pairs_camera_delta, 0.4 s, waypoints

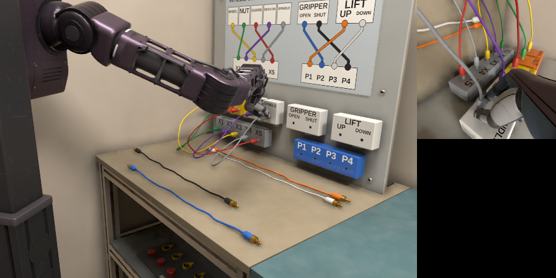R 187 -75 1196, 72 52 47, -57 4 82, 2, tips 15 28 104, 14 49 105, 6 38 53, -8 36 47, -18 35 43. Base. Camera 408, 1 -96 -28

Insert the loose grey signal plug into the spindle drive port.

position x=+7 y=+0 z=+2 rotation rx=+0.0 ry=+0.2 rz=-0.1 grip=-2 thumb thumb_x=+1 thumb_y=+28 thumb_z=-13 index index_x=+5 index_y=-27 index_z=-15 middle middle_x=+0 middle_y=+0 middle_z=+0 ring ring_x=+0 ring_y=+0 ring_z=+0 little little_x=+1 little_y=-1 little_z=+1 | base forward=+0 left=+0 turn_left=+0.0
